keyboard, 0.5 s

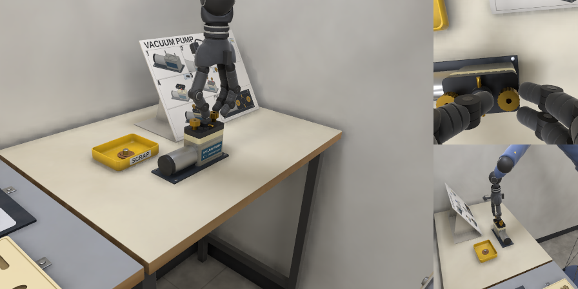R 6 312 889, 1 100 0, 75 -1 67, 26, tips 0 -25 176, 15 24 178, -15 24 178. Base. Camera 444, 2 42 91, 100 -5 0

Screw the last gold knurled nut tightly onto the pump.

> d2 f2 s1 q39 x10 thumb 0 5 0 index 0 -4 0 middle 0 -6 0
